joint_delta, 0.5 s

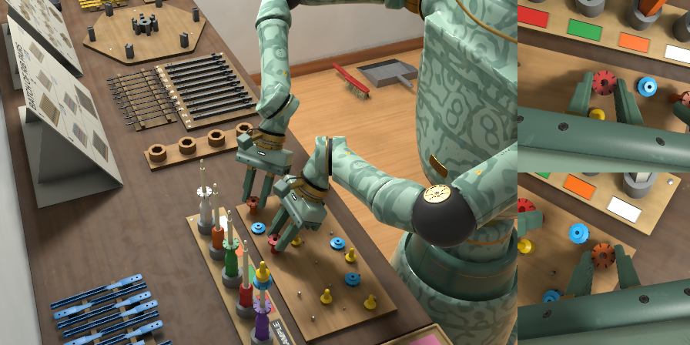R joints 91 41 -114 107 -141 46 33, 517 -130 807, 38 32 -87, 65 -76 0, 28. L joints 83 10 -105 93 68 -90 -57, 517 -7 807, 50 0 -87, 1 -100 0, 29. Torso joints 292. Base. Camera 864 734 1706, -29 -69 -66, -92 38 0

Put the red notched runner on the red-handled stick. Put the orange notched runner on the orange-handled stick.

R555490517535510578541472 L552535527550564466493471 B500500500
